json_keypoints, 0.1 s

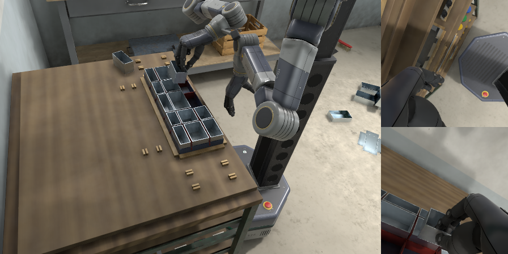R 369 23 1007, 33 17 -93, 94 6 34, 0, tips 15 40 124, 24 51 126, 6 52 125, -10 42 56, -22 42 51. L 140 89 880, -60 23 -76, -75 15 64, 96, tips 15 12 123, 21 -106 124, 4 -106 125, -13 -107 122, -28 -104 102. Base. Camera 555 874 1576, -19 -69 -70, -98 20 6
{"right": {"points": [329.3, 3.5, 1119.1, 359.4, 22.8, 1004.1, 378.1, 23.9, 1010.9], "thumb": [15.1, 39.7, 124.1], "index": [23.8, 51.0, 125.5], "middle": [6.0, 52.2, 125.2], "ring": [-9.8, 42.0, 56.1], "little": [-22.1, 42.1, 51.0]}, "left": {"points": [212.3, 61.4, 971.6, 96.2, 97.4, 916.9, 183.7, 80.1, 842.8], "thumb": [15.1, 12.0, 123.1], "index": [21.1, -105.7, 124.2], "middle": [4.0, -106.2, 125.3], "ring": [-12.5, -106.9, 121.6], "little": [-28.1, -104.4, 102.2]}, "base": [0.0, 0.0, 0.000]}

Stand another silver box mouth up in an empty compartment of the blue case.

{"right": {"points": [296.8, 9.0, 1111.3, 327.8, 28.5, 996.6, 346.4, 30.5, 1003.7], "thumb": [17.1, 53.2, 119.4], "index": [21.8, 43.8, 122.6], "middle": [5.5, 45.7, 122.1], "ring": [-9.9, 42.1, 56.0], "little": [-21.4, 41.3, 51.6]}, "left": {"points": [212.0, 61.2, 971.8, 95.9, 97.2, 917.1, 183.5, 79.9, 843.0]}, "base": [0.0, -0.1, 0.000]}
